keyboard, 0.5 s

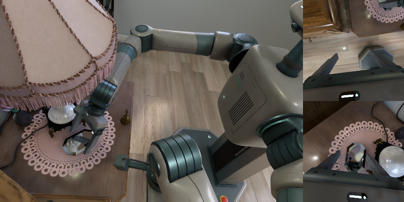R -159 724 363, -34 90 -29, -64 0 76, 106. L 93 540 124, 0 100 0, -1 0 100, 128. Camera 766, 14 75 64, 98 -19 0

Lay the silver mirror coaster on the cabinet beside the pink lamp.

R> a13 f25 s2 i1
